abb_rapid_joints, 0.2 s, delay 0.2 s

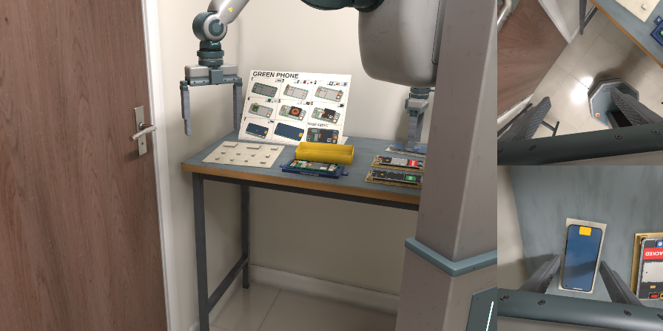R joints 59 60 -88 79 -102 63 -11, 573 -516 42, 0 0 -100, -54 84 0, 84. L joints 114 -23 142 126 -84 -44 -95, 464 318 218, 0 0 -100, 0 -100 0, 128. Torso joints 910. Base. Camera -648 723 534, 86 -39 -34, -42 -91 0
T_ROB_R: MoveAbsJ [59.0,59.8,-87.5,79.2,-101.9,63.2,-10.8], vmax, fine, tool0;
T_ROB_R: g_MoveTo 84.3;
T_ROB_L: MoveAbsJ [113.8,-23.5,142.0,126.2,-84.2,-43.9,-95.0], vmax, fine, tool0;
T_ROB_L: g_MoveTo 128.0;
Set_torso [909.7];
Set_base [0.0,0.0,0.0];

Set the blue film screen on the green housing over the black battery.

T_ROB_R: MoveAbsJ [58.6,59.3,-87.6,78.5,-102.0,62.7,-10.9], vmax, fine, tool0;
Set_base [0.0,0.1,0.0];
